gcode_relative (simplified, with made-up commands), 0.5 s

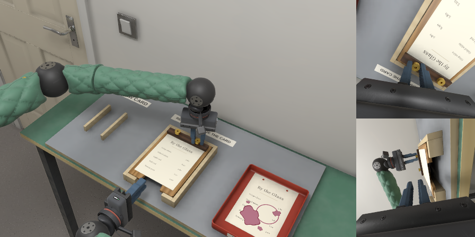R 657 -70 94, 94 34 -4, -4 -1 -100, 13. L 913 -17 76, 0 0 -100, -66 75 0, 18. Base. Camera 331 -679 1026, 43 57 -69, 80 -60 0

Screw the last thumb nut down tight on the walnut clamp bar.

T2 G91 G1 X0.0 Y0.0 Z0.0 A-0.1 B0.0 C-59.9 S0.0
